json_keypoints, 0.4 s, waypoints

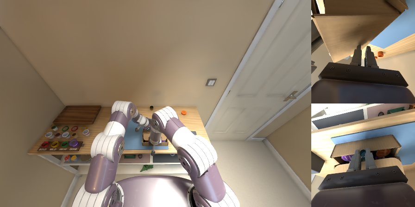R 431 2 89, 33 0 -94, -1 100 0, 18. L 539 11 126, 16 -54 -83, 96 27 1, 15. Base. Camera 23 0 907, 73 0 -69, 0 -100 0
{"right": {"points": [390.9, 1.8, 202.0, 431.2, -16.8, 88.9, 430.8, 20.7, 88.8]}, "left": {"points": [519.6, 74.8, 225.7, 555.8, 15.3, 126.4, 522.2, 5.8, 126.0]}, "base": [0.0, 0.0, 0.000]}

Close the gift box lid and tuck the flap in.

{"right": {"points": [397.4, 2.9, 207.6, 439.5, -15.6, 95.2, 439.1, 22.1, 95.2]}, "left": {"points": [513.0, 72.5, 207.6, 547.5, 14.7, 106.6, 512.3, 5.0, 106.7]}, "base": [-0.2, -0.1, 0.000]}
